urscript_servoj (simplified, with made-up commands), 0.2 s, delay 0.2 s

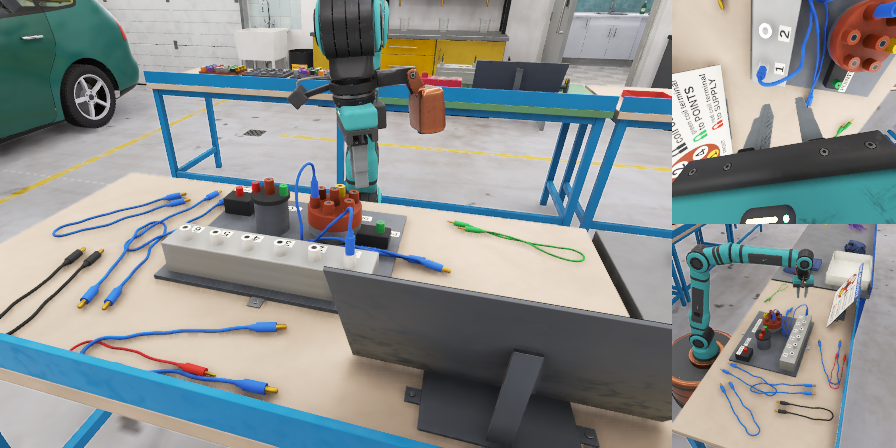R joints -13 7 83 5 90 -103, 707 176 223, -4 8 -100, -89 -45 0, 30. Base. Camera 1295 345 485, -81 -29 -50, -34 94 0
servoj([-0.2351, 0.1296, 1.4572, 0.0905, 1.5742, -1.8009])
rq_move(184)
set_base([0.000, 0.000, 0.0000])

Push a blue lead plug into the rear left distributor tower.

servoj([-0.0152, 0.3259, 1.3722, 0.4999, 1.6569, -1.9752])
set_base([0.000, 0.000, -0.0001])
